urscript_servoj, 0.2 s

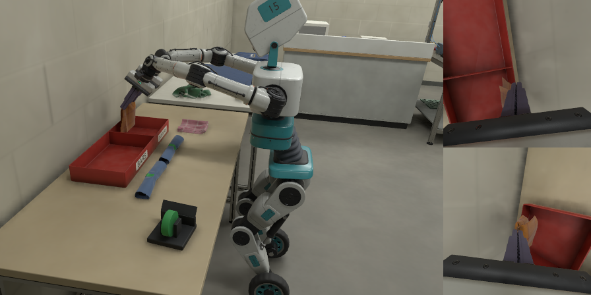R joints 104 6 -103 48 90 -60 -48, 738 -42 186, 56 13 -82, -83 -1 -56, 2. L joints 107 3 -112 47 89 -65 -42, 736 78 185, 56 7 -82, 83 1 56, 2. Torso joints 294. Base. Camera 41 1673 770, 13 -90 -42, -99 -16 5
servoj([1.8067, 0.1041, -1.7901, 0.8322, 1.5641, -1.0546, -0.8343]) # right
rq_move(251) # right
servoj([1.8712, 0.0518, -1.9514, 0.8156, 1.5610, -1.1328, -0.7296]) # left
rq_move(251) # left
set_torso([0.294])
set_base([0.000, 0.000, 0.0000])

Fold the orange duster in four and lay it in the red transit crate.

servoj([1.7875, 0.0975, -1.8337, 0.8246, 1.5740, -1.0034, -0.8276]) # right
rq_move(255) # right
servoj([1.8372, 0.0443, -1.9633, 0.8025, 1.5368, -1.0988, -0.7190]) # left
rq_move(255) # left
